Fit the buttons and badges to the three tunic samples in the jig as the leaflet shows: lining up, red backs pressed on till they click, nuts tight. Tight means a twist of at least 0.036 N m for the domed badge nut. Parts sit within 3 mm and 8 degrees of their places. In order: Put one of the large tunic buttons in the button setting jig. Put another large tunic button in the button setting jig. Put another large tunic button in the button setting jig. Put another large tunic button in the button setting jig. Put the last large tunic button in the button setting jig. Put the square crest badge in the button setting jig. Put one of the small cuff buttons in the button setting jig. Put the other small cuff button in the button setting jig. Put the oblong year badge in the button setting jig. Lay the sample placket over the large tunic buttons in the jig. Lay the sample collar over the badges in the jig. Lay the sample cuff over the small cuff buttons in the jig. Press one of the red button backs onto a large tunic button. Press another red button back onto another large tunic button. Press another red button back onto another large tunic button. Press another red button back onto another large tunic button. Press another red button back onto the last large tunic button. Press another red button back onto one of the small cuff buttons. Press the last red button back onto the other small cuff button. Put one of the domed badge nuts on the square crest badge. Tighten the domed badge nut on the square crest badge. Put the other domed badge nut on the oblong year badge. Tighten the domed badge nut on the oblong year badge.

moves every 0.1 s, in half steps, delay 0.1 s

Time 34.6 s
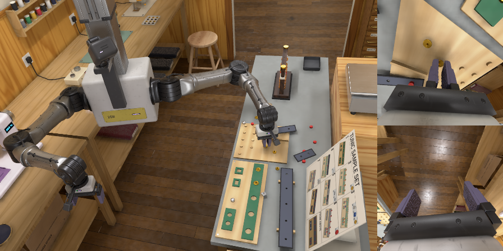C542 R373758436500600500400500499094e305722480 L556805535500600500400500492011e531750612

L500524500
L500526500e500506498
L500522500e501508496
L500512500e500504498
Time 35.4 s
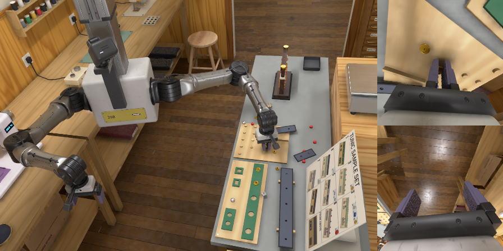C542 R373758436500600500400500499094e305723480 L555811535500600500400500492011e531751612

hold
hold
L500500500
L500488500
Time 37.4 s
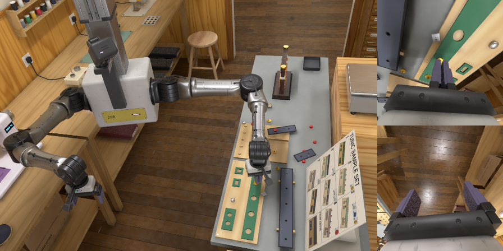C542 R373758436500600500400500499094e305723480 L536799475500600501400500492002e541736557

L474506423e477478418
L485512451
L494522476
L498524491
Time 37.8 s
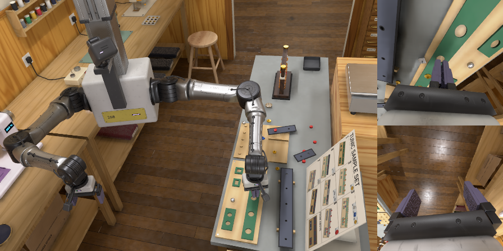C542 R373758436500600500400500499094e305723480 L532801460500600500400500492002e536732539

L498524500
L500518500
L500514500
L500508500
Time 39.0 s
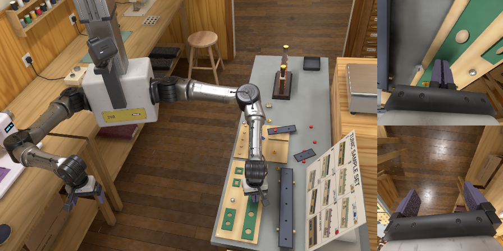C542 R373758436500600500400500499094e305723480 L531807460500600500400500492002e536734537

L500506500
L500510500
L500512500
L500514500
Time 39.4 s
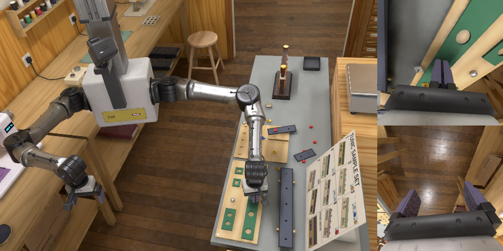C542 R373758436500600500400500499094e305723480 L531808460500600500400500492002e535734537

L500512500
L500508500
L500504500
hold
hold
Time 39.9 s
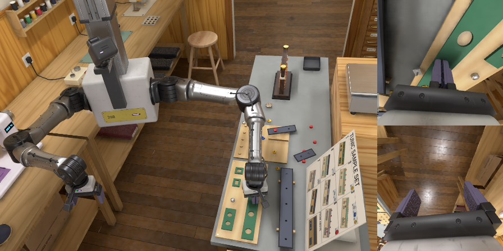C542 R373758436500600500400500499094e305723480 L531810460500600500400500492002e535735536

L500504500500500500510
L500504500500500500508
hold
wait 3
L500496502
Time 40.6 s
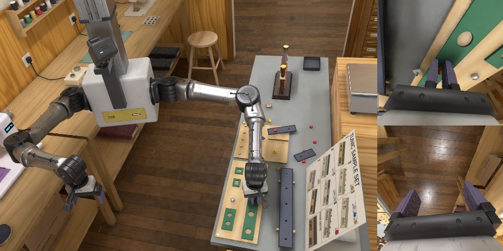C542 R373758436500600500400500499094e305723480 L531810460500600501400500492013e535735536

L500484502
L500466502
L503452505
L507456520500498500500
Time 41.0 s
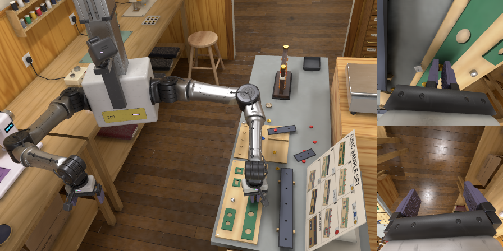C542 R373758436500600500400500499094e305723480 L531807460500600500400500492010e536734537

L514478543500494500500
L522496569500490500500
L529500592500488500500
L532500605500488500500
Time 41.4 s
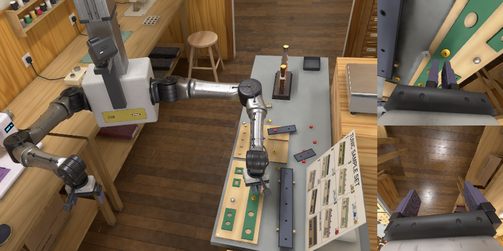C542 R373758436500600500400500499094e305723480 L534801469500600500401500488010e539734548

L533502607500488500500
L533502607500488500500
L533502607502486500500e495536614
L533500607501486502500e487540610
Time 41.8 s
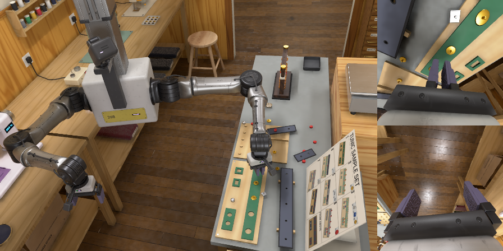C542 R373758436500600500400500499094e305723480 L541801492500600499402500478010e542739573

L531500607500488502500e480536606
L533502607500488500500e473530600
L533502607502486499500e468528597
L533500607502486500500
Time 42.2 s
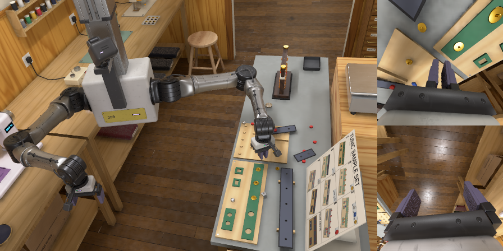C542 R373758436500600500400500499094e305722480 L549801516500600499405499469010e538748597

L533500607502488500500
L533500607500486500500e457510582
L533502607500486500500e454510577
L533502607500486500500e451510574
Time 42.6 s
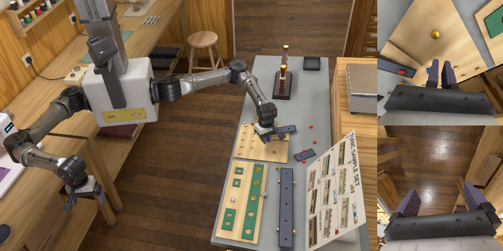C542 R373758436500600500400500499094e305723480 L556801539500600500409500459010e529751616

L535500608500488500500e453504565
L533500607502488500500e452502560
L534500605502486499500e457498551
L532502596500488498500e460496544
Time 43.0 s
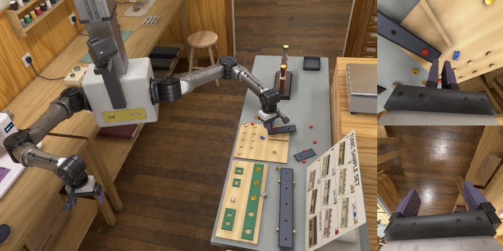C542 R373758436500600500400500499094e305723480 L563801563499600500413499450010e518752631

L525504584500490500500e467500533
L518508560500492500500
L510514533
L505516514
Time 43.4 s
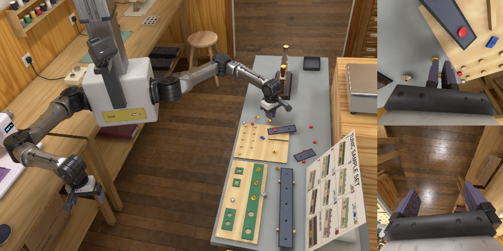C542 R373758436500600500400500499094e305723480 L569802581500600500417500444010e511752639

L501516502
L500514500
L500512500
L500508500
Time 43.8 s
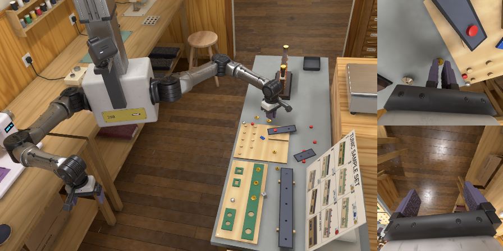C542 R373758436500600500400500499094e305723480 L569805583500600500418500443010e510753639

L500504498500498500500
hold
hold
hold
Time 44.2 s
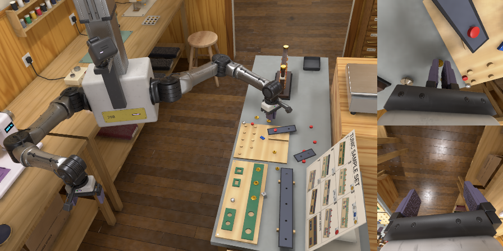C542 R373758436500600500400500499094e305723480 L569806583500600500418500443010e510753639

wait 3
L502502500
L502508500
L500516500
L500524500
L500526500
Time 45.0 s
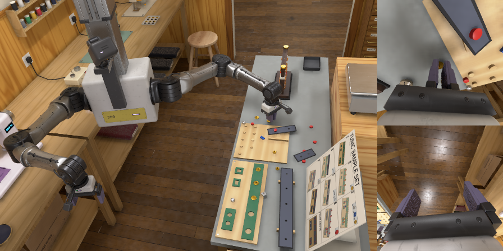C542 R373758436500600500400500499094e305723480 L570809583500600500418500443010e511754639

L500522500
L500514500
L500506500
hold
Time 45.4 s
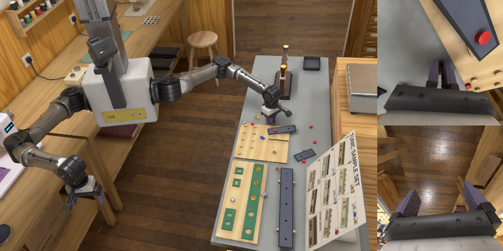C542 R373758436500600500400500499094e305723480 L570813583500600500418500443010e511755638

L500502500500500500489
hold
hold
hold
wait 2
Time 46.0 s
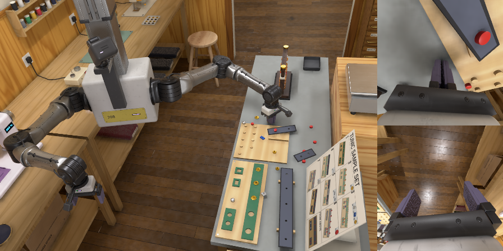C542 R373758436500600500400500499094e305723480 L570813583500600500418500443003e511755638

L500496500
L500484500
L500462500e499490504
L500436500e499482506
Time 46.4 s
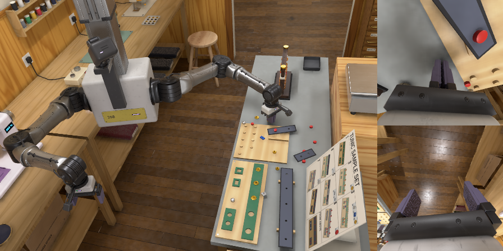C542 R373758436500600500400500499094e305723480 L570810583500600500418500443003e511755638

L498436491
L493460478
L485484453
L477496426
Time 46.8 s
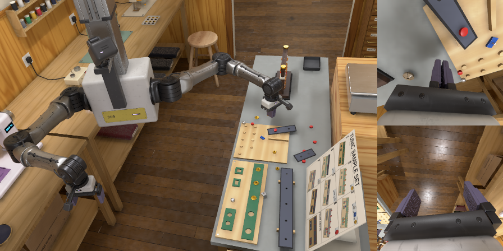C542 R373758436500600500400500499094e305723480 L569799580500600500418500443003e512751639

L473500407e536506462
L472500398e543508449
L469498393e544506445
L467500391e549500434
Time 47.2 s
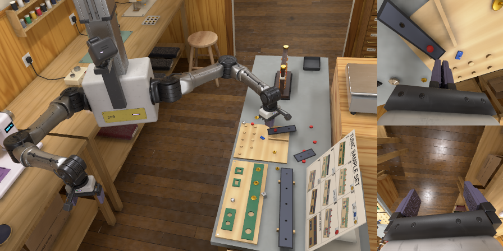C542 R373758436500600500400500499094e305723480 L563799559500600500418500443003e519751630

L467500391e548498430
L469500391e545498427
L469500391e545490418
L469500393e542486414
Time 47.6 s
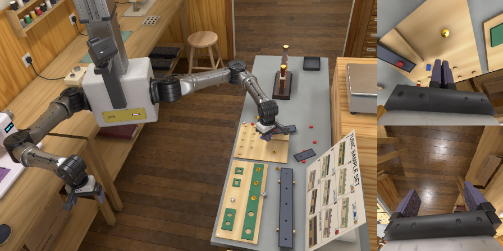C542 R373758436500600500400500499094e305723480 L556799535500600500418500443003e530751615

L469500393e539482411
L467498391e535480401
L467498393e529476400
L469498393e523468399
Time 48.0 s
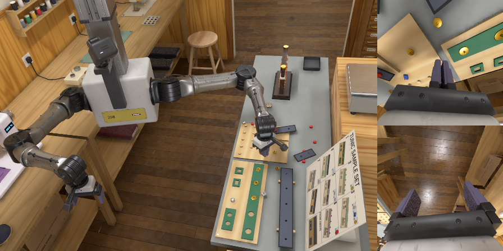C542 R373758436500600500400500499094e305723480 L549799512500600500418500443003e538747595

L469500393e516466393
L469500393
L467500391
L467500391
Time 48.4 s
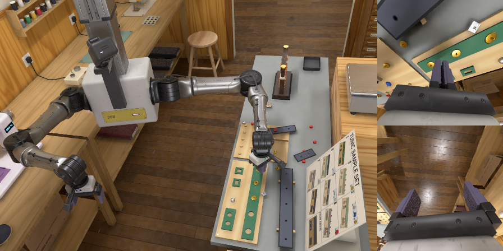C542 R373758436500600500400500499094e305723480 L542799488500600500418500443003e542740571

L469500393
L469500393
L469500393e468476389
L469498393e459476389
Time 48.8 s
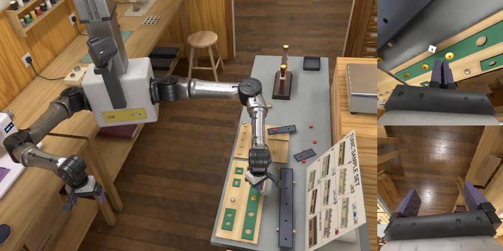C542 R373758436500600500400500499094e305723480 L535800464500600500418500443003e539733546

L471498400
L474504415
L481512442
L489520469
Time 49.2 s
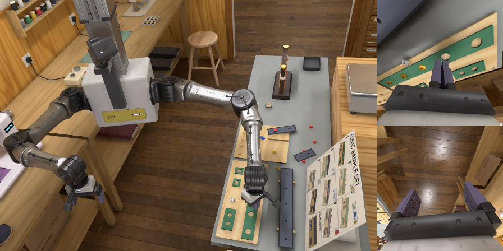C542 R373758436500600500400500499094e305723480 L528800444500600500418500443003e529731524

L497524487
L501524496
L502520500
L500518500
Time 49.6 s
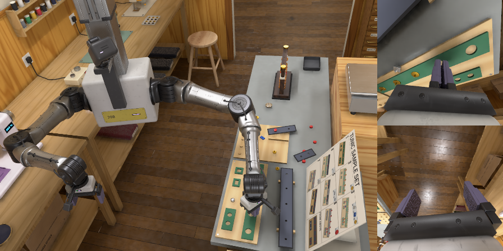C542 R373758436500600500400500499094e305723480 L528805441500600500418500443003e526733519

L500512500
hold
hold
hold
hold
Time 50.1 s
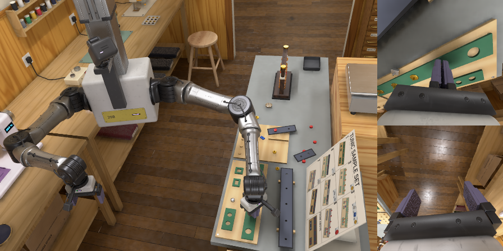C542 R373758436500600500400500499094e305723480 L528807441500600500418500443003e526734518

hold
L500502500
hold
L500500500
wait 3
L498502500
L498506500
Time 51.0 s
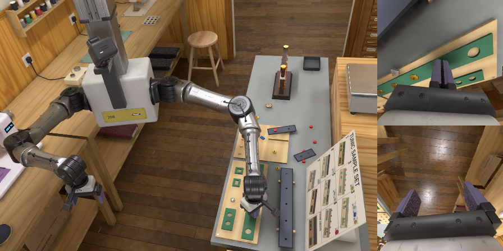C542 R373758436500600500400500499094e305723480 L528807441500600500418500443003e526734518

L498510500
L500512500
L500512500
L500510500
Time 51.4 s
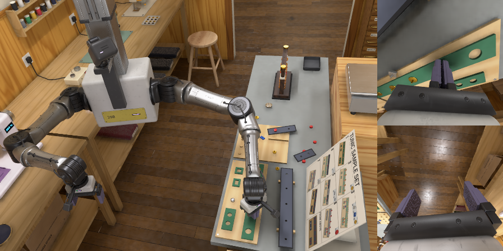C542 R373758436500600500400500499094e305723480 L528809441500600500418500443003e526735518

L500508500
hold
L500504500
hold
hold
L500504500500500500510
L500504500500500500508
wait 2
